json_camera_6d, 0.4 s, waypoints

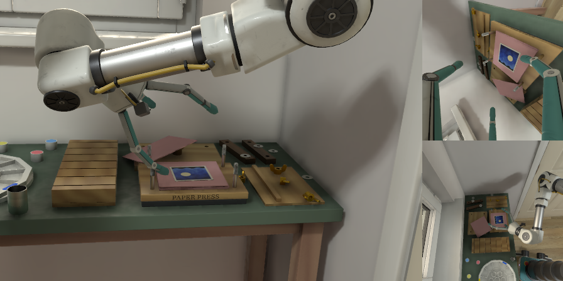R -72 -26 905, 47 39 79, -87 36 34, 161, tips 0 -86 199, 82 32 199, -75 43 199. Base. Camera 380, 5 -95 -30
{"arm": {"position": [-0.072, -0.026, 0.905], "rotation": [0.156, 0.846, -0.510, -0.868, 0.364, 0.337], "gripper": 0.161, "thumb": [0.000, -0.086, 0.199], "index": [0.082, 0.032, 0.199], "middle": [-0.075, 0.043, 0.199]}, "base": [0.000, 0.000, 0.000]}

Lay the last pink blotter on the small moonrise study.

{"arm": {"position": [-0.085, -0.027, 0.925], "rotation": [-0.101, 0.839, -0.535, -0.870, 0.186, 0.456], "gripper": 0.159, "thumb": [0.000, -0.086, 0.199], "index": [0.066, 0.055, 0.199], "middle": [-0.075, 0.043, 0.199]}, "base": [0.000, 0.000, 0.000]}
